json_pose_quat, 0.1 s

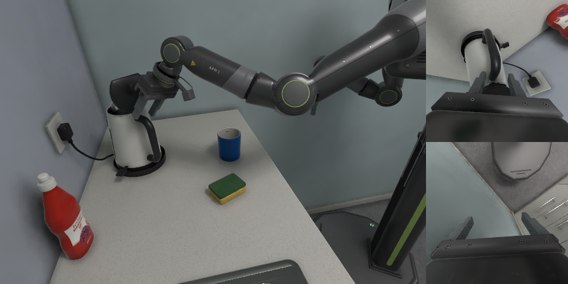R 325 -234 -15, 0 0 -100, 0 100 0, 110. L 747 482 221, 57 16 -81, 15 94 29, 50. Camera 284 968 514, 38 -75 -54, -90 -42 -6
{"right": {"position": [0.325, -0.234, -0.015], "rotation": [0.001, 0.000, -1.000, 0.001], "gripper": 0.110}, "left": {"position": [0.747, 0.482, 0.221], "rotation": [0.288, 0.117, 0.943, 0.120], "gripper": 0.050}}

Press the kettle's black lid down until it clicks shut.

{"left": {"position": [0.742, 0.482, 0.272], "rotation": [0.315, 0.122, 0.931, 0.138], "gripper": 0.010}}
